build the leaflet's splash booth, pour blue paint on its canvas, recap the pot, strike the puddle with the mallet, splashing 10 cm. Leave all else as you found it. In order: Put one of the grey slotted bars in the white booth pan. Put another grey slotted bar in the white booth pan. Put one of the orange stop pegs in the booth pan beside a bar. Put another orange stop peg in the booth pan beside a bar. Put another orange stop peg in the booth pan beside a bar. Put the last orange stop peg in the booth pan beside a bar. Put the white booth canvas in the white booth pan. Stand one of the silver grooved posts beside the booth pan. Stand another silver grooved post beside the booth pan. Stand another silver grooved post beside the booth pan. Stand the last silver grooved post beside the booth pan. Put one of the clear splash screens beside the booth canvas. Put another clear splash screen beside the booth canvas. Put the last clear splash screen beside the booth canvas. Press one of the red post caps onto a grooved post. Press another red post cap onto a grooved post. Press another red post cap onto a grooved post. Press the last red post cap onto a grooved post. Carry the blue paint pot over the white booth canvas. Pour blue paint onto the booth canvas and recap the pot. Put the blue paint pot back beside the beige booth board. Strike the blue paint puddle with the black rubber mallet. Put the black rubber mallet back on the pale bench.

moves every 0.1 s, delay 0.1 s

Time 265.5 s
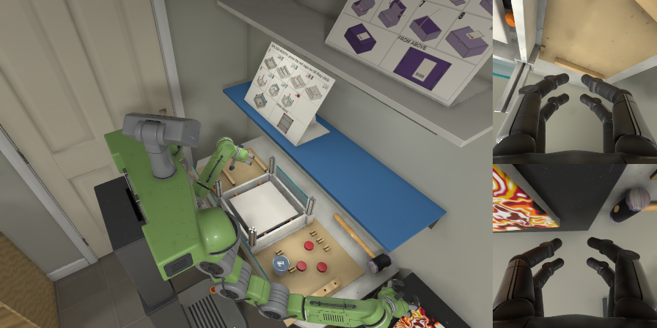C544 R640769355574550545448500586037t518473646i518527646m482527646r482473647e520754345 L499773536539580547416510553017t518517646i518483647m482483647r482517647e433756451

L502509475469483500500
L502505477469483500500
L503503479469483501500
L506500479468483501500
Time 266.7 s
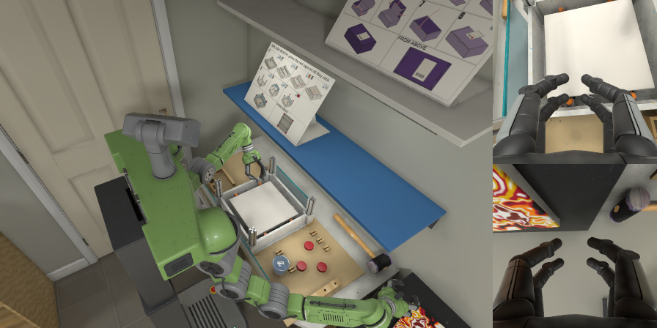C544 R640769356574550545448500586037t518473646i518527646m482527646r482473647e520754345 L515775505534579449410511458017t518517646i518483647m482483647r482517647e449726473

R499499499e501498500 L544497484494496502500e525503507
L543498488499497502500
L542498490501498502500
L541499491502498501500
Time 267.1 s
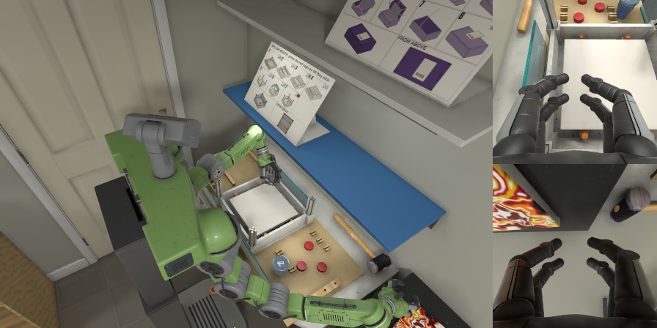C544 R640769355574550545448500586037t518473646i518527646m482527646r482473647e520753345 L534774497534574442413501451017t518517646i518483647m482483647r482517647e460726477

L542500492
Re501499500 L542500494502499500500e530498506
L542499495
L539500495502499500500
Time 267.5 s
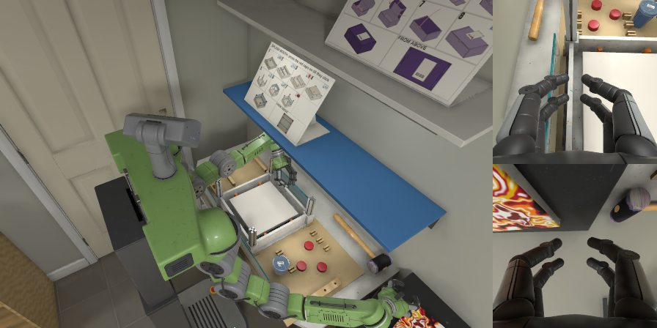C544 R640769355574550545449500586037t518473646i518527646m482527646r482473647e520753345 L552774494532576443414499450017t518517646i518483647m482483647r482517647e472724480

L532499496
L518499498
L506499500
hold
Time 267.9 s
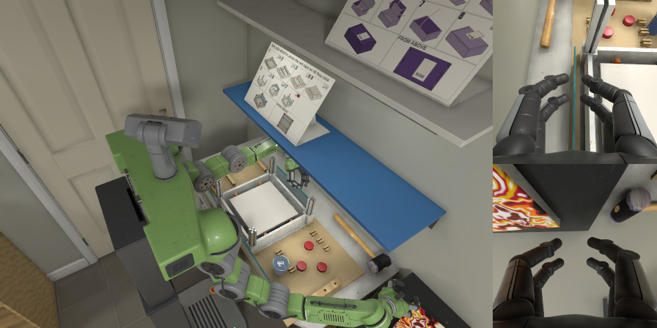C544 R640769355574550545448500586037t518473646i518527646m482527646r482473647e520753345 L565774492532577444414499449017t518517646i518483647m482483647r482517647e483719482

hold
hold
hold
L496506503
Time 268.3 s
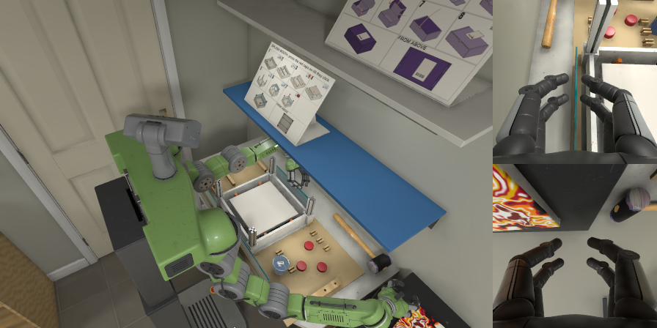C544 R640768355574550545448500586037t518473646i518527646m482527646r482473647e520753344 L566774492533577445414500449017t518517646i518483647m482483647r482517647e482719482

L494512505
L494516504
L496517503
L497517501
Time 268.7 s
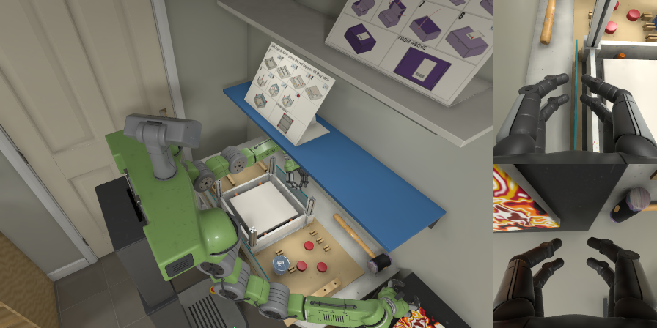C544 R640769355574550545448500586037t518473646i518527646m482527646r482473647e520753344 L564778494533577445414500449017t518517646i518483647m482483647r482517647e482721482

L498515500
L498509499
hold
hold
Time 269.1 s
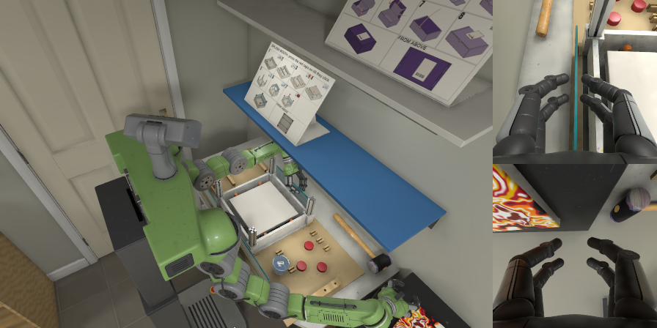C544 R640769355574550545448500586037t518473646i518527646m482527646r482473647e520753345 L564785494533577445414500449017t518517646i518483647m482483647r482517647e482723483

Lt500498500i500503500m500503500r500497500
L499499500t500496500i500505500m500505500r500495500
Li500505500m500505500r500495500
Lt500496500i500506500m500505500r500495500
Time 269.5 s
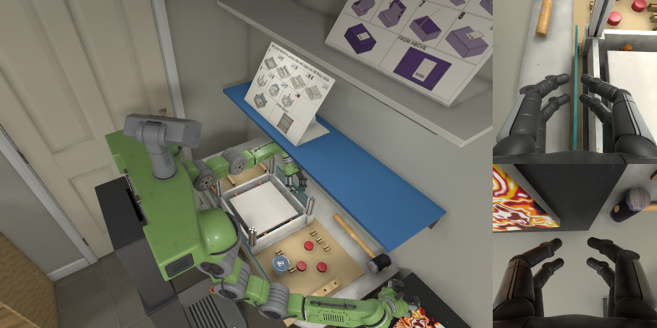C544 R640769355574550545448500586037t518473646i518527646m482527646r482473647e520753345 L564785494533577445414500449014t518515646i518485647m482485647r482515647e482723483

Lt500496500i500506500m500505500r500495500
Lt500496501i500506500m500505500r500495500
Lt500496501i500506500m500505500r500495500
Lt500495500i500501500m500505500r500499500
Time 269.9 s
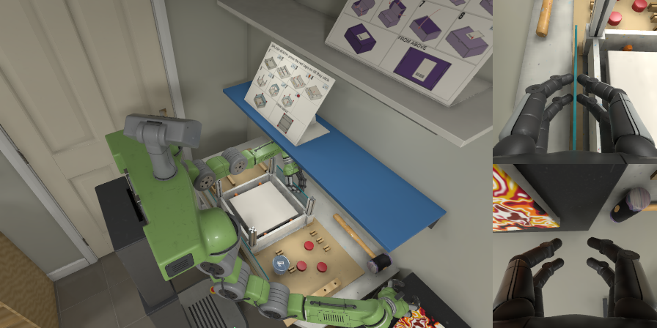C544 R640769355574550545448500586037t518473646i518527646m482527646r482473647e520753345 L564785494533577445414500449003t518510647i518491647m482491647r482510647e482723483

Lt500494497i500510495m500508496r500491496
Lt500485491i500524486m500523487r500476487
Lt500476485i500537475m500535476r500464476
Lt500474483i500538473m500536474r500462473
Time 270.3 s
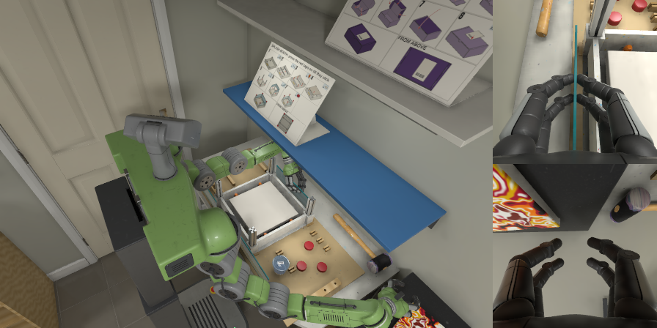C544 R640769355574550545448500586037t518473646i518527646m482527646r482473647e520753345 L564785494533577445414500449000t518508646i518493647m482493646r482508647e482723483

Lt500475484r500463474
hold
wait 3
L497497500
hold
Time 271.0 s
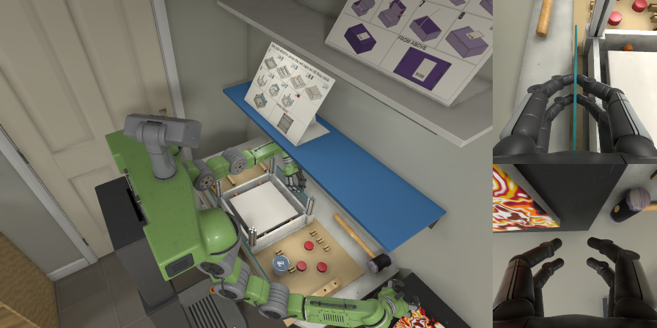C544 R640769355574550545448500586037t518473646i518527646m482527646r482473647e520753345 L564785494533577445414500449000t518507646i518494646m482494646r482507646e482723483

hold
hold
hold
L499489499
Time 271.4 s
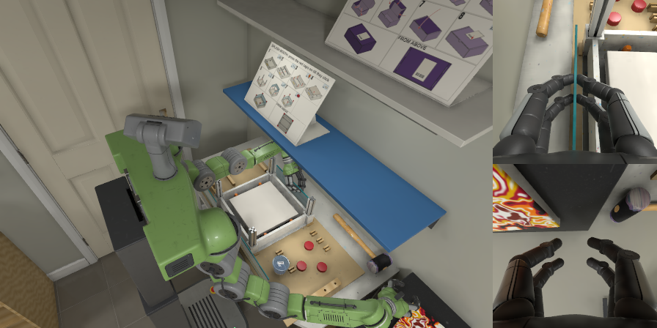C544 R640769355574550545448500586037t518473646i518527646m482527646r482473647e520753345 L564785494533577445414500449000t518507646i518494646m482494646r482507646e482723483

L500479497501500498500
L500480493504500494500
L501485489506500490500
Re501498500 L501488487507500487500e481526481
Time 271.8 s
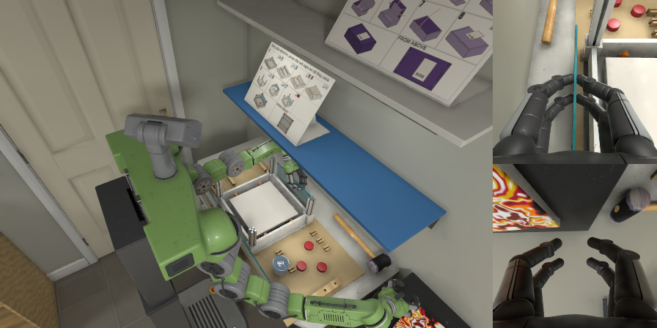C544 R640769355574550545448500586037t518473646i518527646m482527646r482473647e520753345 L565778492537577448414507449000t518507646i518494646m482494646r482507646e480724480

L502489487508500486500
L502490487508500487500
L503489488507500487500
L501489490507498487500
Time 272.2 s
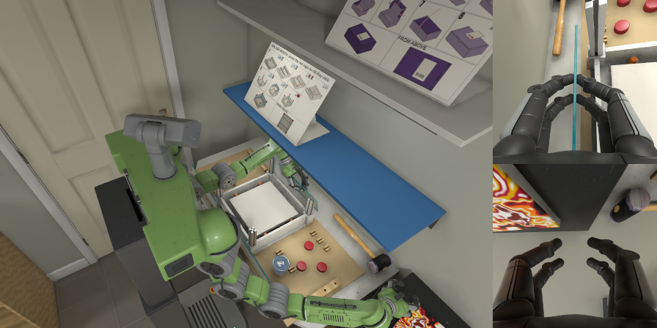C544 R640769355574550545448500586037t518473646i518527646m482527646r482473647e519753344 L567773487552574457418530451000t518507646i518494646m482494646r482507646e471734471

L498488492507495488500
L497488495506493490500
L497489498505491492500
L498492501503488496500
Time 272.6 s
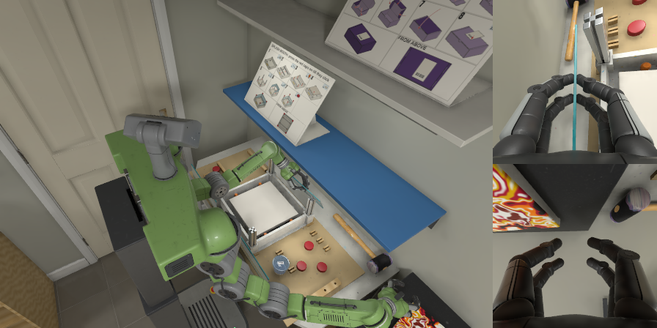C544 R640769355574550545448500586037t518473646i518527646m482527646r482473647e520753345 L567769484567568469428547448000t518507646i518494646m482494646r482507646e462742464

L498495502500485499500
L499497503499484501500
L499499503499485501500
L500497504499485501500
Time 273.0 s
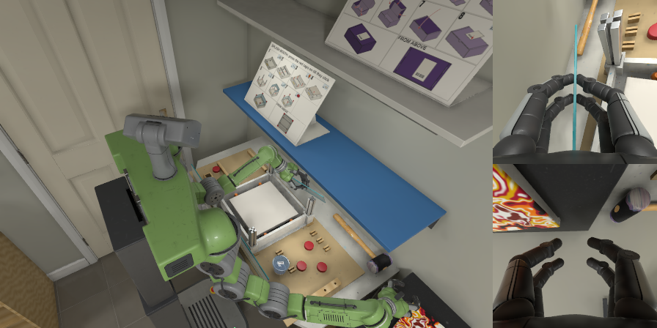C544 R640769355574550545448500586037t518473646i518527646m482527646r482473647e520753345 L567767486572567485442548435000t518507646i518494646m482494646r482507646e457745459

L499498504499484501500
L499497505499484500500
L499498506499485500500
L499498507499485501500
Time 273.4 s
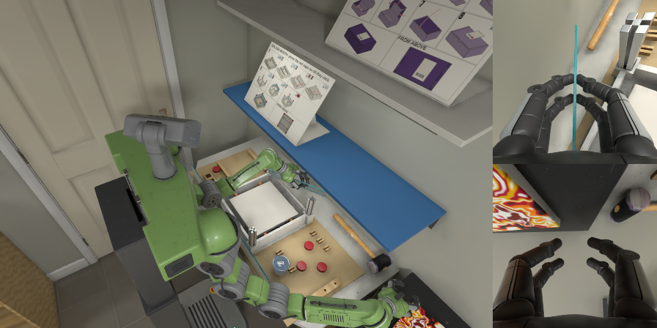C544 R640769355574550545448500586037t518473646i518527646m482527646r482473647e520753345 L568766488574568500458546422000t518507646i518494646m482494646r482507646e455746455

L499498507499484501500
L499498507499485500500
L499499506499487500500
L499499503500492500500
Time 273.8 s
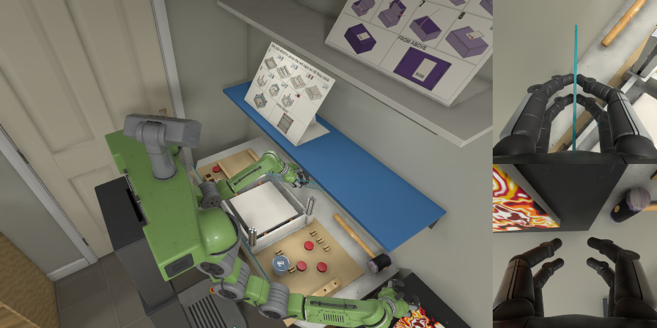C544 R640769355574550545448500586037t518473646i518527646m482527646r482473647e520753345 L568766492571568515476544414000t518507646i518494646m482494646r482507646e455746453

hold
hold
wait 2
L498500500
hold
